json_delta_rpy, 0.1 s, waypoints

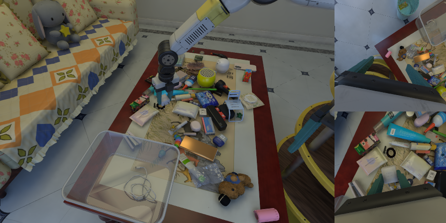R 525 -673 641, -1 -14 -99, -100 3 1, 43. L 505 -91 920, 0 0 -100, 0 -100 0, 110. Camera 838 -101 1243, -34 -60 -72, -87 50 0

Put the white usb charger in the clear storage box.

{"right": {"position": {"x": 13.7, "y": 19.0, "z": 38.7}, "rotation": {"roll": 0.0, "pitch": -0.2, "yaw": 5.2}, "grip": 0.30}, "left": {"position": {"x": -0.5, "y": -0.3, "z": -0.2}, "rotation": {"roll": -0.1, "pitch": -0.1, "yaw": 0.0}}}
